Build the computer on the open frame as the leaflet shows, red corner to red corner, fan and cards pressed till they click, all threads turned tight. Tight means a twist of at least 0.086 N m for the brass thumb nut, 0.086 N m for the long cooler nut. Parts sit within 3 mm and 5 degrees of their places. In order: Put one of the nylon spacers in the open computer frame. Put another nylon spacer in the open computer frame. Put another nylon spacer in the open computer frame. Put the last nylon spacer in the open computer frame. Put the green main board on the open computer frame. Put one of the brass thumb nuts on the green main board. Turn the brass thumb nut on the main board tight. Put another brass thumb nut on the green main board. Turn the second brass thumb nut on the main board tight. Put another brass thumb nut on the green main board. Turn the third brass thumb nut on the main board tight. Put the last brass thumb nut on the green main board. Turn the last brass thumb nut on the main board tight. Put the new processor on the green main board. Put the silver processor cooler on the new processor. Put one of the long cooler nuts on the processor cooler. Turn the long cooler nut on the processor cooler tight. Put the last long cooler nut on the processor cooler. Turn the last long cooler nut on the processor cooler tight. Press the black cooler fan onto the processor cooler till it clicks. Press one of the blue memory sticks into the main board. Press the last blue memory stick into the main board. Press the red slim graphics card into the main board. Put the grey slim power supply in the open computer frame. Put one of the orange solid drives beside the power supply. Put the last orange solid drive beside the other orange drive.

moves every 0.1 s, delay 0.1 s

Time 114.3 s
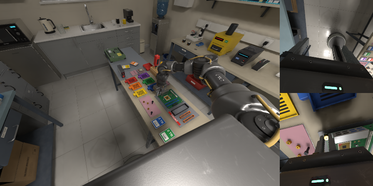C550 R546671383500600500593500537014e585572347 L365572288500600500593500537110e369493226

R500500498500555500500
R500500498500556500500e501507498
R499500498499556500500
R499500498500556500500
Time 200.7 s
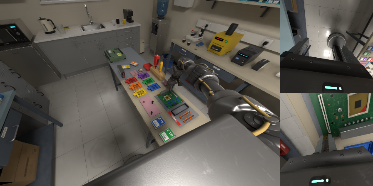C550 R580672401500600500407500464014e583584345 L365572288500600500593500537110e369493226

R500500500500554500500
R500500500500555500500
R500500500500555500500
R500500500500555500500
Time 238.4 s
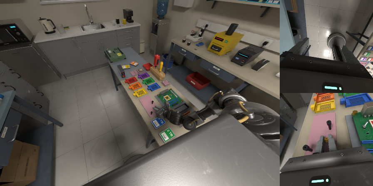C550 R534674352449551569581500559014e618601317 L365572288500600500593500537110e369493226

R500502500
R500500500
hold
hold
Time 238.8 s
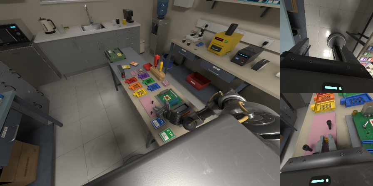C550 R534674352449551569581500559014e617601317 L365572288500600500593500537110e369493226

hold
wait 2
R500500500500500500512
hold
hold
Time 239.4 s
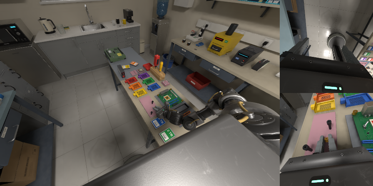C550 R534674352449551569581500559014e617601317 L365572288500600500593500537110e369493226

hold
hold
hold
R500493500499500499500
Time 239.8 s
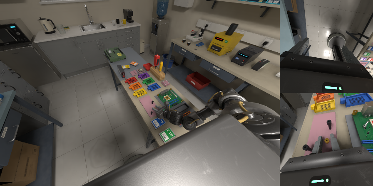C550 R534674352449551569581500559026e617601317 L365572288500600500593500537110e369493226

R500486500498500498500
R500486500496500497500
R500490500493500496503
R499494500490500493500
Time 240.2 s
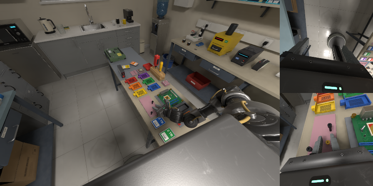C550 R534669352451556567581500559026e619597318 L365572288500600500593500537110e369493226

R499497500488499491500
R499499499486499490500
R500500498485500489500
R501500499485500489500
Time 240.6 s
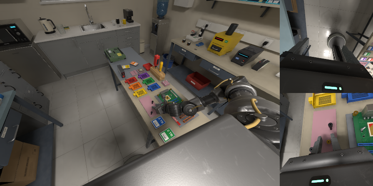C550 R533668351459573555580501560029e620586324 L365572288500600500593500537110e369493226

R501500499485500489500e475471529
R502500499485500488500
R502500499484500487500
R502500498484500487500
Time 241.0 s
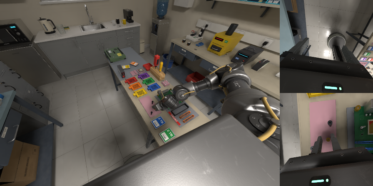C550 R534668351471588538580500560029e611575335 L365572288500600500593500537110e369493226

R502500498484501488500
R501500498484501488500
R501499498484500488500
R501500497486500489500
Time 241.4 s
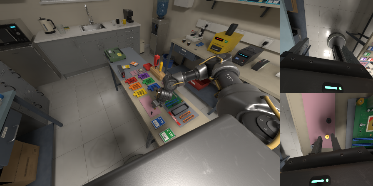C550 R534668350487598517581500559029e598568344 L365572288500600500593500537110e369493226

R500500497488500491500
R500500498491500493500
R500500499495500496500
R500500499498500498500
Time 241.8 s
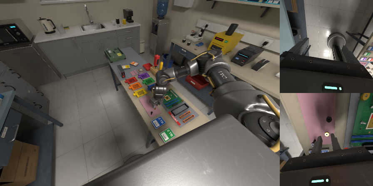C550 R535668350499600501581500559029e588566348 L365572288500600500593500537110e369493226

hold
hold
hold
R500502500
R501504500
